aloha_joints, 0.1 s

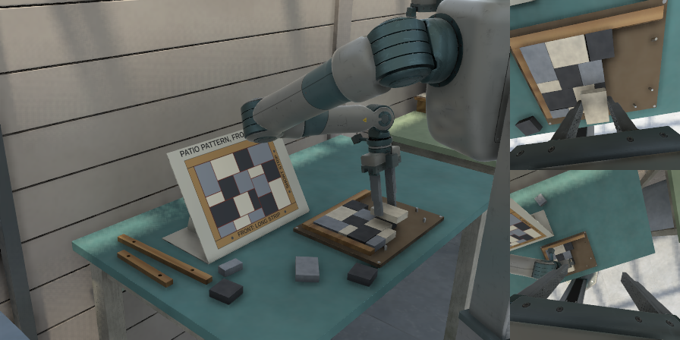R joints 107 38 -84 117 -71 98 -99, 499 -158 1358, 0 0 -100, 0 -100 0, 128. L joints 58 23 -93 115 -113 83 118, 377 17 957, -19 -9 -98, 42 -91 0, 57. Torso joints 938. Base. Camera -786 847 1628, 87 -32 -38, -35 -94 1
[1.019, 0.401, -1.631, 2.012, -1.964, 1.448, 2.052, 0.44, 1.869, 0.669, -1.470, 2.044, -1.232, 1.715, -1.730, 1.00, 0.938, 0.000, 0.000, 0.000]

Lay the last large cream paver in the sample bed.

[1.035, 0.252, -1.607, 1.841, -1.943, 1.450, 2.039, 0.36, 1.869, 0.670, -1.470, 2.045, -1.231, 1.714, -1.730, 1.00, 0.938, 0.000, 0.000, 0.000]
